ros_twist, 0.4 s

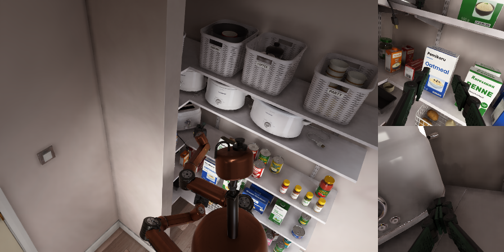R 762 -739 955, 55 -75 -37, -81 -59 0, 0. L 447 -406 803, 35 -92 -15, -94 -35 0, 50. Camera -77 732 2384, 41 -64 -65, -80 -59 8

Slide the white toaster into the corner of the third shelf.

right_twist: {linear: {x: -0.007, y: -0.005, z: -0.001}, angular: {x: 0.01, y: -0.01, z: 0.01}}
right_gripper: {position: 0.000}
left_twist: {linear: {x: -0.003, y: -0.003, z: 0.000}, angular: {x: 0.00, y: 0.00, z: 0.00}}
left_gripper: {position: 0.050}
